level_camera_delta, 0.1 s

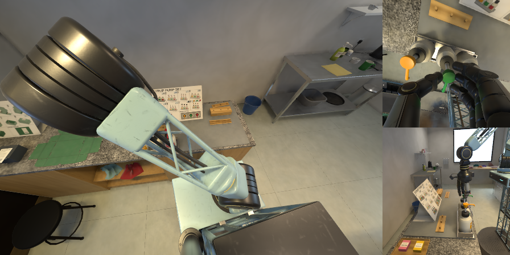R -274 684 470, 7 100 -4, 93 -5 37, 26, tips 0 -19 176, 30 21 177, 0 30 179, -30 21 178. Base. Camera 939, 0 81 58, 100 0 0

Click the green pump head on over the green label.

R504489492500500500485t500512495i500500500m500479494r500500500 B500500500
